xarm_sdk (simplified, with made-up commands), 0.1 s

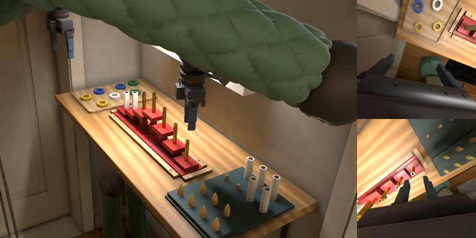R 621 -243 168, 0 0 -100, -64 -77 0, 35. L 649 357 222, 0 0 -100, -17 -99 0, 110. Base. Camera -169 -800 684, 71 53 -47, 62 -78 5
right.set_servo_cartesian([620.8, -242.6, 167.7, -179.8, -0.1, -39.9])
right.set_gripper_position(273)
left.set_servo_cartesian([649.5, 357.3, 222.4, -179.9, 0.3, -9.7])
left.set_gripper_position(850)
base.move(0.0, 0.0, 0.0)

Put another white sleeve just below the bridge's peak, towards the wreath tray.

right.set_servo_cartesian([618.8, -297.5, 154.9, -180.0, -0.1, -40.0])
left.set_servo_cartesian([649.5, 357.1, 222.4, -180.0, 0.3, -9.7])
base.move(-0.1, -0.2, 0.0)
